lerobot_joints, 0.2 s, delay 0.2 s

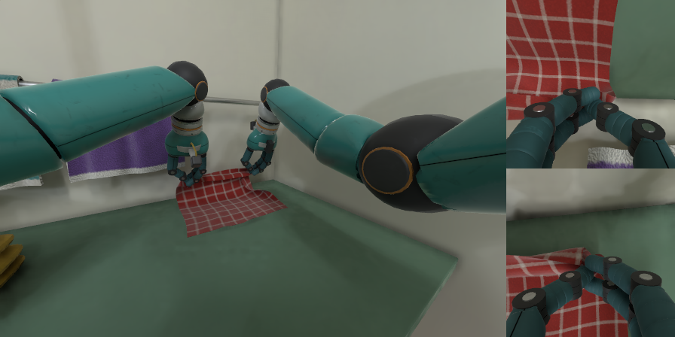R joints 70 8 9 56 7 -85 85, 714 -153 953, 49 11 -86, 23 -97 1, 0, tips 0 -6 145, 12 3 147, -12 0 144. L joints 74 8 -27 60 16 -94 -38, 657 37 954, 48 11 -87, -24 97 -1, 0, tips 0 3 145, 12 1 146, -12 -2 147. Torso joints 482. Base. Head -14 14. Camera 199 -23 1088, 94 -24 -24, -24 -97 0
{"right_j1.pos": 70.1, "right_j2.pos": 7.8, "right_j3.pos": 9.3, "right_j4.pos": 56.0, "right_j5.pos": 7.0, "right_j6.pos": -85.4, "right_j7.pos": 85.3, "right_grip.pos": 0, "right_thumb_x.pos": 0.0, "right_thumb_y.pos": -5.6, "right_thumb_z.pos": 144.8, "right_index_x.pos": 11.5, "right_index_y.pos": 2.6, "right_index_z.pos": 146.5, "right_middle_x.pos": -11.5, "right_middle_y.pos": 0.1, "right_middle_z.pos": 144.2, "left_j1.pos": 74.5, "left_j2.pos": 7.6, "left_j3.pos": -26.9, "left_j4.pos": 60.4, "left_j5.pos": 15.6, "left_j6.pos": -94.2, "left_j7.pos": -38.2, "left_grip.pos": 0, "left_thumb_x.pos": 0.0, "left_thumb_y.pos": 2.6, "left_thumb_z.pos": 144.5, "left_index_x.pos": 11.5, "left_index_y.pos": 0.7, "left_index_z.pos": 146.0, "left_middle_x.pos": -11.5, "left_middle_y.pos": -2.0, "left_middle_z.pos": 147.1, "t1.pos": 481.8, "forward.pos": 0.0, "left.pos": 0.0, "turn_left.pos": 0.0, "pan.pos": -14.1, "tilt.pos": 14.0}

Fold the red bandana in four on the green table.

{"right_j1.pos": 76.7, "right_j2.pos": 9.6, "right_j3.pos": 9.6, "right_j4.pos": 46.0, "right_j5.pos": 6.9, "right_j6.pos": -95.0, "right_j7.pos": 85.8, "right_grip.pos": 0, "right_thumb_x.pos": 0.0, "right_thumb_y.pos": 15.1, "right_thumb_z.pos": 132.8, "right_index_x.pos": 11.5, "right_index_y.pos": -14.8, "right_index_z.pos": 137.4, "right_middle_x.pos": -11.5, "right_middle_y.pos": -11.4, "right_middle_z.pos": 137.9, "left_j1.pos": 79.2, "left_j2.pos": 5.7, "left_j3.pos": -21.9, "left_j4.pos": 51.7, "left_j5.pos": 23.0, "left_j6.pos": -100.4, "left_j7.pos": -41.5, "left_grip.pos": 0, "left_thumb_x.pos": 0.0, "left_thumb_y.pos": -18.0, "left_thumb_z.pos": 131.8, "left_index_x.pos": 11.5, "left_index_y.pos": 16.9, "left_index_z.pos": 136.5, "left_middle_x.pos": -11.5, "left_middle_y.pos": 16.0, "left_middle_z.pos": 137.2, "t1.pos": 482.0, "forward.pos": 0.2, "left.pos": 0.0, "turn_left.pos": 0.0, "pan.pos": -14.0, "tilt.pos": 14.0}
